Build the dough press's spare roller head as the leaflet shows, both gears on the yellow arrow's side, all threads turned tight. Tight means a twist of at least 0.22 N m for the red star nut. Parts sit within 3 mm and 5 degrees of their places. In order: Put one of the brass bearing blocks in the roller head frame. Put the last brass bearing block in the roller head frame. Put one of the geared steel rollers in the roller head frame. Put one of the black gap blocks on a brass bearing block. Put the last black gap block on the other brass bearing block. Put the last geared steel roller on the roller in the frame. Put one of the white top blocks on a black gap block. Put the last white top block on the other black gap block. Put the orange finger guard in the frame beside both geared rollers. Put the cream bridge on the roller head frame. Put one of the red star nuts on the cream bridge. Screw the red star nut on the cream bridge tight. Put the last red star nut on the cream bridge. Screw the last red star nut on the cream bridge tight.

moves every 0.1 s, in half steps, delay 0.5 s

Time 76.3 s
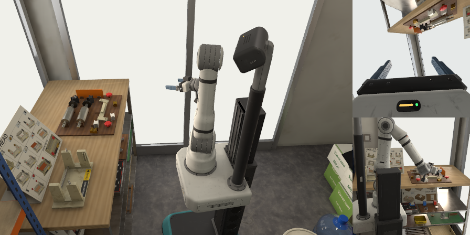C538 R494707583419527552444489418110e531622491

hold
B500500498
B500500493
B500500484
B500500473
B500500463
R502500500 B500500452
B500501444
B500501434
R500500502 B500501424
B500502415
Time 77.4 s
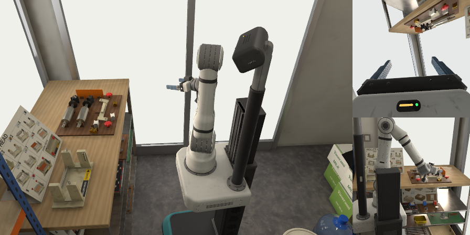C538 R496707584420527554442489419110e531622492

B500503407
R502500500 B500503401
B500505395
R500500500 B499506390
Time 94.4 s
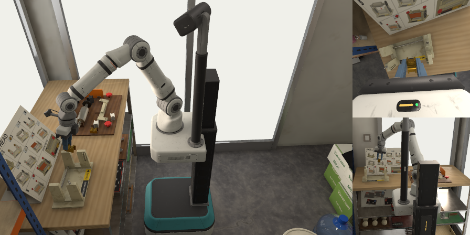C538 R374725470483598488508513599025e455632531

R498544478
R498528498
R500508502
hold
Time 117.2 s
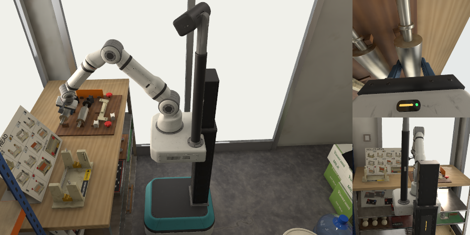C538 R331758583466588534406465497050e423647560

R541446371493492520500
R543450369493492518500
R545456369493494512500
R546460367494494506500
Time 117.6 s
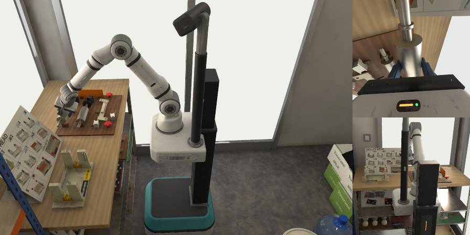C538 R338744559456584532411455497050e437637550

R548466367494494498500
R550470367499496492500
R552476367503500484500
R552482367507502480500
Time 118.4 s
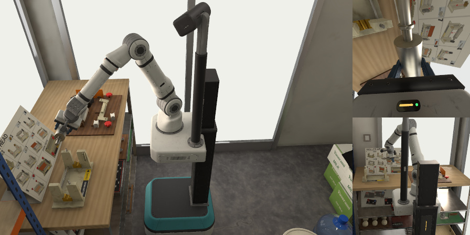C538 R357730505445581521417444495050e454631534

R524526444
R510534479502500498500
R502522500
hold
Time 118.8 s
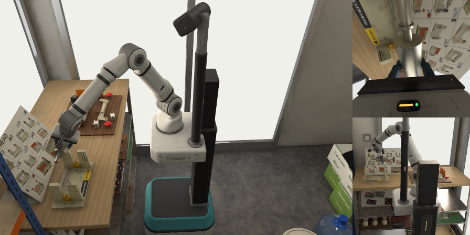C538 R366729481457586527410457494050e451637520

hold
hold
hold
hold
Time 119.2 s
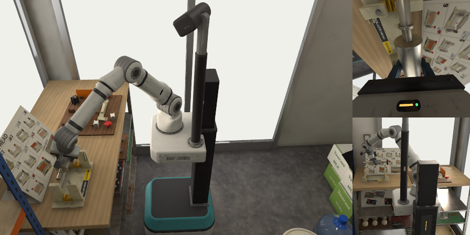C538 R372736465466588534406466494050e448645509

hold
hold
hold
hold
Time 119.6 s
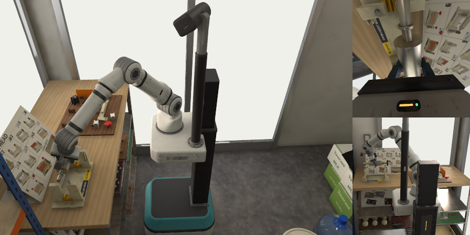C538 R372737465466588533406466494050e448645508

R504490500
R504488500
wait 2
R504490500
hold
R504494500
R504510502
R506528502502500500500
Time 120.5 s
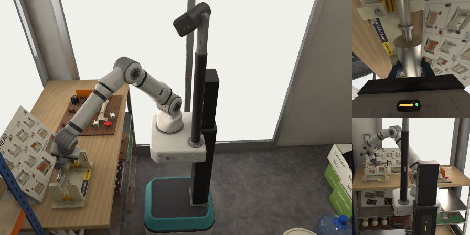C538 R372737465466588534406466494050e448645509

R506542502
R504546500
R504550500
R504552500
R504554500
R504554500
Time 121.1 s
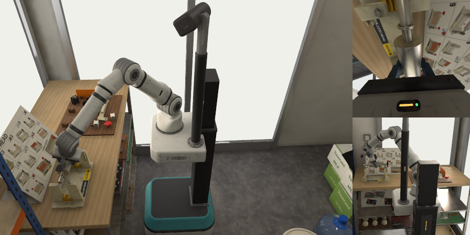C538 R373742465466588534406466494050e447646508

R504548500
R502540500
R502526500
R504512500
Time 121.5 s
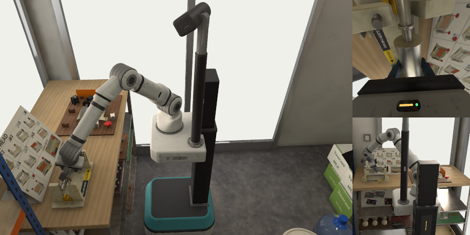C538 R373755465466588534406466494050e444651504

R504506500
R504506500
R502502500
hold
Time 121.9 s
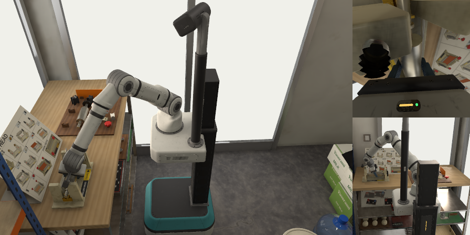C538 R373766465466588534406466494050e441656500

hold
R502492500
hold
hold
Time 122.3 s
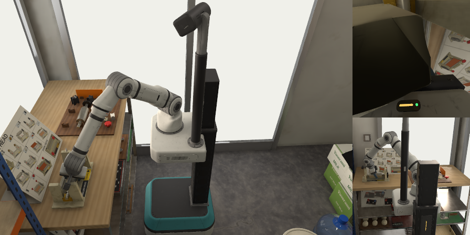C538 R373769465466588534406466494050e439658499

hold
hold
hold
hold
hold
R502498500500500500510
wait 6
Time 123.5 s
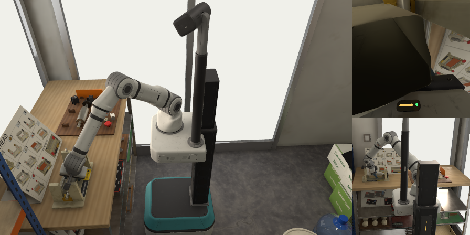C538 R373769465466588534406466494051e439658499

hold
hold
R498502500
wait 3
R500494500
R500472500
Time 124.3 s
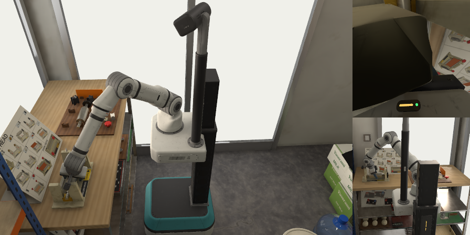C538 R373769465466588534406466494060e440658499

R500444500
R500420500
R500408500
R500406502
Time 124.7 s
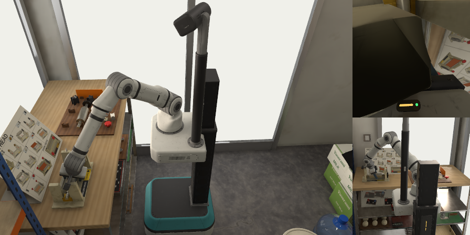C538 R373770465466588534406466494060e439658499

R500406502
R500408504500502502500
R497418514498506506500
R493446542491520513500
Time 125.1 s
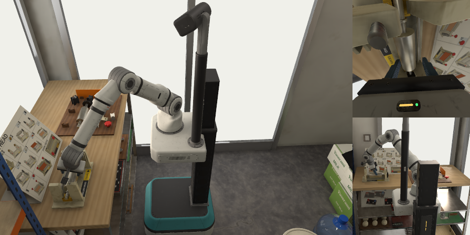C538 R373757465466588534406466494060e442654502

R487476569482534521500
R481496595476546528500
R480500609471554534494
R480502617469556536500
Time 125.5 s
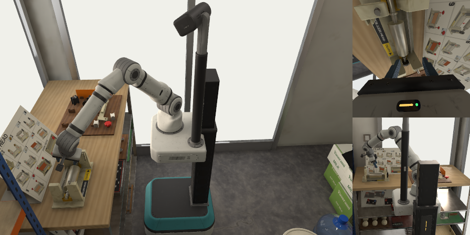C538 R373738466465588533406465495060e447646508

R479504619469556538485
R479506619469556540500
R480506617469558542494
R479506621469558540500
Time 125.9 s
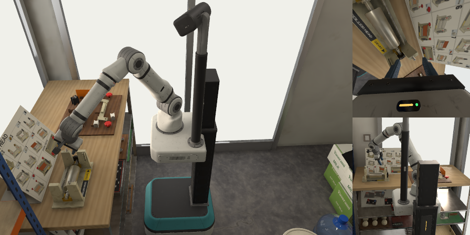C538 R370733481459586531416451524060e451638518

R479508623469558538500
R479510627469562536500
R481512627471564534500
R483514631474566530500
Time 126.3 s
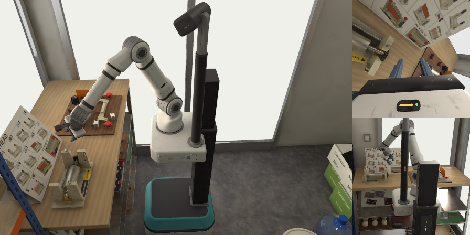C538 R365734506449580531450443565041e455632531

R482516633474568526500
R484518635476570522500
R484520635479572519500
R486524633479572513500
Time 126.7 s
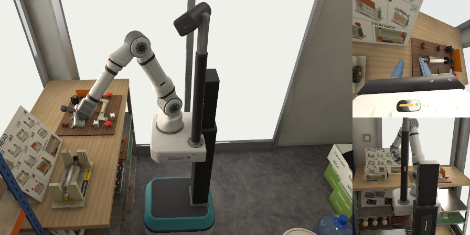C538 R361736532443573537498453588039e455630539

R488524634479574511500
R488526634483576509500
R491528632486576505500
R489530630486574505500
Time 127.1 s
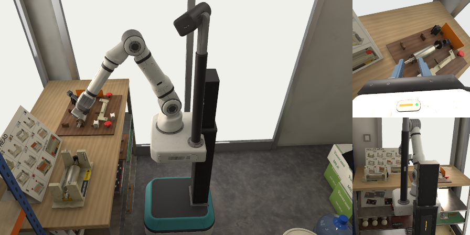C538 R358740560451571550548474584039e450631546

R489530628487572507500
R491528620493568508500
R492526608497560508500
R492522590497550508500
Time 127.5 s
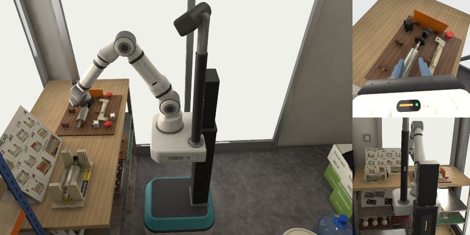C538 R356745588476577560586489549039e439636554

R493520574498542506500
R496524552500528504500
R500528534502514502500
R501518516502506502500
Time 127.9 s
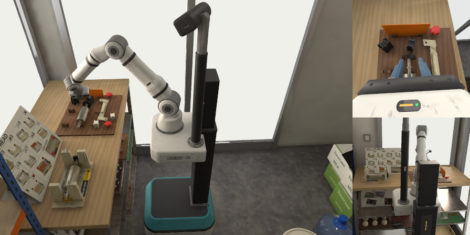C538 R354751614503581559600496501039e426646566

hold
hold
hold
hold
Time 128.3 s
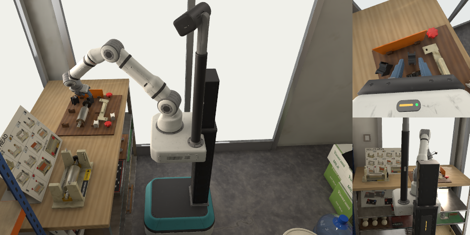C538 R353757628515582555597499475039e418655576

hold
hold
R502500500
R504504502
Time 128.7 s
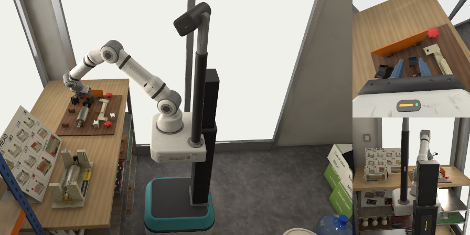C538 R353758630515582555596500474039e417656577

R506506504
R506508506
R504510504
R504510502
R502510502
R502510504
R500510504
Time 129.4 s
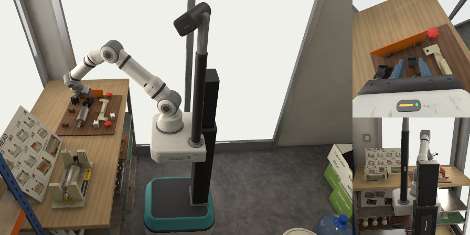C538 R353759630515582555596500474039e417656577

R502510504
R502510504
R502510504
R500510502
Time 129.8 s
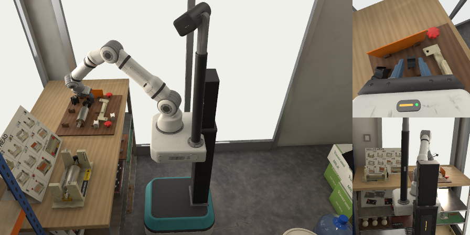C538 R354761631515582555596500474039e416657578

R500510502
R502510504
R502510504
R502508502
